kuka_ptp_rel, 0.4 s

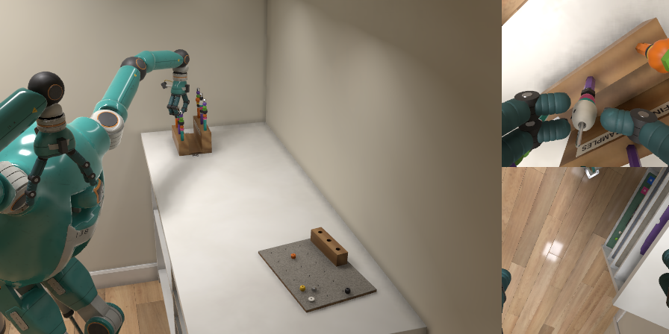R joints 170 100 -90 121 140 -116 4, 278 -284 1166, -1 0 -100, 47 88 0, 126, tips 0 -75 146, 12 74 147, -12 74 147. L joints 89 128 -119 43 -37 87 7, 83 803 937, -2 -12 -99, 12 99 -12, 22, tips 0 20 130, 12 -19 131, -12 -19 131. Torso joints 392. Base. Camera 1027 -1268 1772, -26 86 -43, 96 29 0

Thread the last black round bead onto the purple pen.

R: PTP_REL {A1 0.02, A2 0.09, A3 0.02, A4 0.03, A5 0.01, A6 -0.04, A7 -0.02}
L: PTP_REL {A1 -3.49, A2 2.81, A3 5.90, A4 3.13, A5 -1.90, A6 -0.73, A7 1.92}
L: GRIP(22.7)
